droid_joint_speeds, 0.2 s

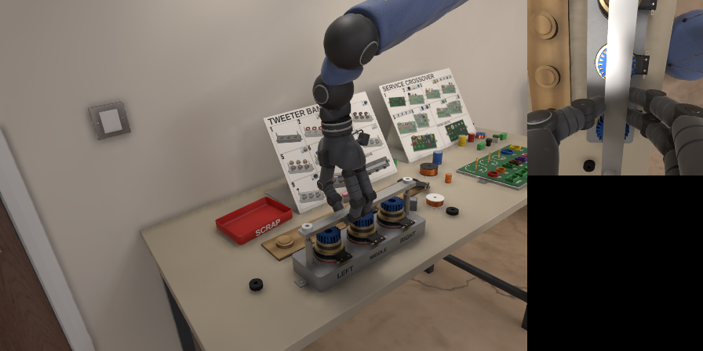R joints 123 12 -115 103 -69 31 8, 699 50 989, -6 -4 -100, -98 18 5, 21, tips 0 -21 175, 15 22 178, -15 22 177. Torso joints 582. Base. Camera 296 594 1382, 71 -58 -40, -66 -74 -11

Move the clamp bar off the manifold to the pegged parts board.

[0.01, 0.00, 0.00, -0.01, -0.01, 0.01, -0.01, 0.96, 0.000, 0.000, 0.000, 0.000, 0.000, 0.000, 0.000, 0.000, 0.000, 0.000, 0.000, 0.000, 0.00]
